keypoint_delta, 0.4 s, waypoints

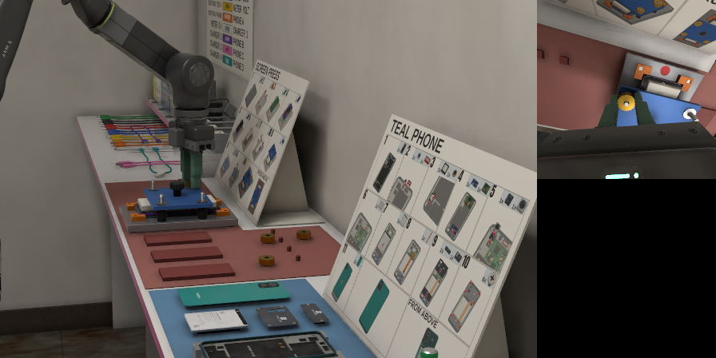R -152 433 1794, 0 100 0, 58 0 -82, 25. Base. Camera 498, 0 23 97, 100 -1 0

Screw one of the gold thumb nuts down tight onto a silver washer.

R501500500528500483470500517 B500500500
